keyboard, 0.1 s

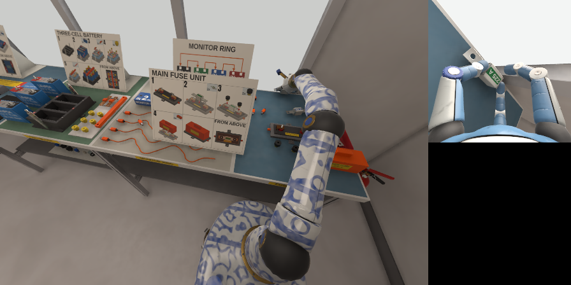R 422 483 791, 19 62 76, 91 -40 10, 38, tips 0 -31 146, 15 9 142, -27 18 147. Base. Camera 541, 0 79 61, 100 0 0

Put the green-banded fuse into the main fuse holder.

> a1 r15 s8 x15
